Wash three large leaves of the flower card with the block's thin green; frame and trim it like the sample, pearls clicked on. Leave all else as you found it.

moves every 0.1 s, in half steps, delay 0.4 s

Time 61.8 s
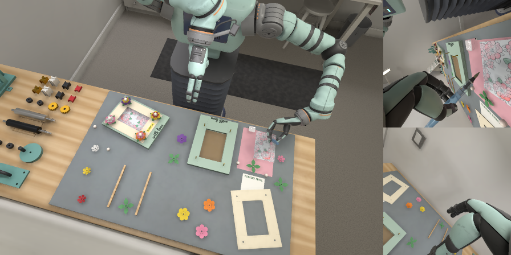C562 R507623350500600500474500403081t513490603i518589604m503590605e451583416 L583696341467558426593507464009t512471603i518449606m504449606e651660427

L450492469520470509500
L452494476518474509500
L452496476516474508500
L444496468520466509500
L428496459528456511500
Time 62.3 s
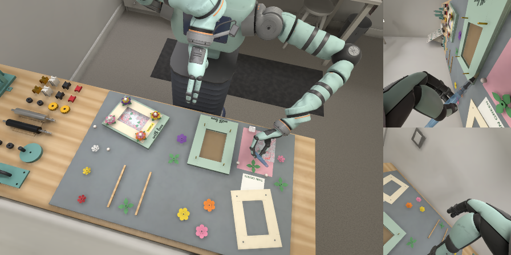C562 R507624349500600500474500403081t513490603i518589604m503590605e451582416 L566697327486574434598521503009t512471603i518449606m504449606e645645404

L420498457532450512500
L417498463532450512500
L415496470532450512500
L418498475532450512500
L420500482532450512500
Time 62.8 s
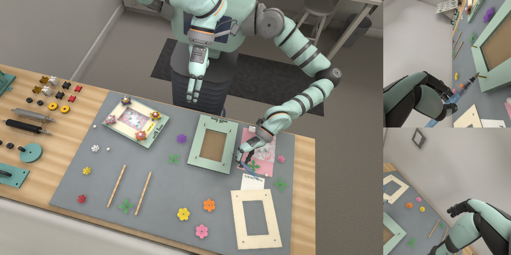C562 R507624349500600500474500403081t513490603i518589604m503590605e451583416 L550698317499587451588524542009t512471603i518449606m504449606e629666391

L419504484532450512500
L419522486532452512500
L422546489532454512500
L444568492522466510500
L471584499511482505500
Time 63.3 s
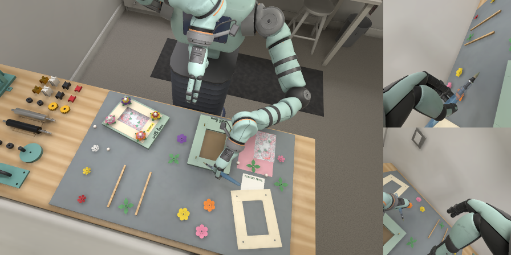C562 R507624350500600500474500403081t513490603i518589604m503590605e451582416 L527699310504598482554513583009t512471603i518449606m504449606e600673376

L491576504
L499554504
L501526502
L499508504
hold
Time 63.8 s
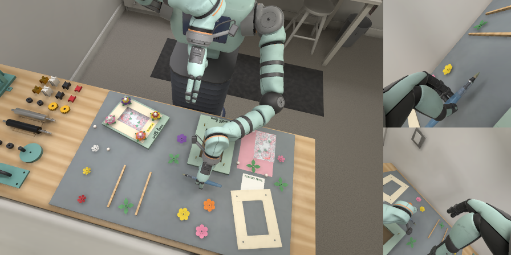C562 R506624349500600500474500403081t513490603i518589604m503590605e451582416 L515718309500600500531500595009t512471603i518449606m504449606e582679375

hold
Lt503486495i499506498m500508497
L501498502t501494498i500503499m500504499
Lt499500500i500499500m500499500
Lt499501500
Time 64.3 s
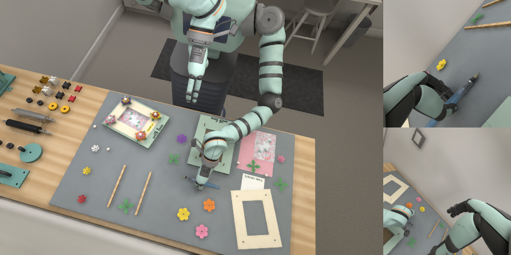C562 R507624350500600500474500403081t513490603i518589604m503590605e451582416 L515722309500600500531500595009t512471603i518449606m504449606e582680376

Lt499501500i500498500m500498500
L500492502t500501500i500498500m500497500
L500466502t500503500i500495500m500496500e503484488
L500438502t500510500i500490499m500491499
L499430504m500492499
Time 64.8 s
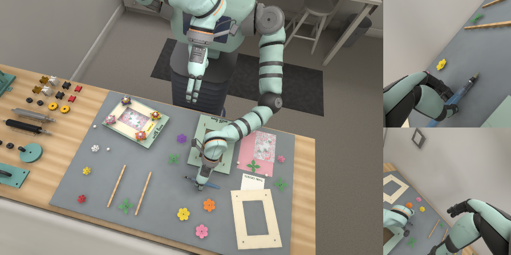C562 R507624350500600500474500403081t513490603i518589604m503590605e451582416 L515722309500600500531500595013t512474604i518448606m504447606e582680376

L497436503
L500460502t501503500i499498500
hold
hold
hold
